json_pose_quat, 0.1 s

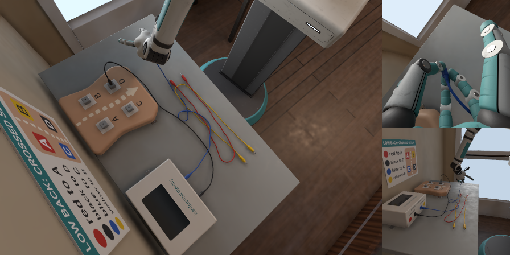R 460 -352 78, -34 -63 -70, 33 62 -72, 7, tips 0 -16 147, 89 -29 145, 6 7 146, -7 7 147, -89 -29 145. Base. Camera 828 105 804, -29 -10 -95, -64 76 11
{"arm": {"position": [0.460, -0.352, 0.078], "rotation": [0.096, -0.223, -0.894, 0.377], "gripper": 0.007, "thumb": [0.000, -0.016, 0.147], "index": [0.089, -0.029, 0.145], "middle": [0.006, 0.007, 0.146], "ring": [-0.007, 0.007, 0.147], "little": [-0.089, -0.029, 0.145]}, "base": [0.000, 0.000, 0.000]}

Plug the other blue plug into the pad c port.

{"arm": {"position": [0.461, -0.349, 0.083], "gripper": 0.000, "thumb": [0.000, -0.010, 0.144], "middle": [0.000, 0.003, 0.143], "ring": [-0.002, 0.001, 0.143]}}
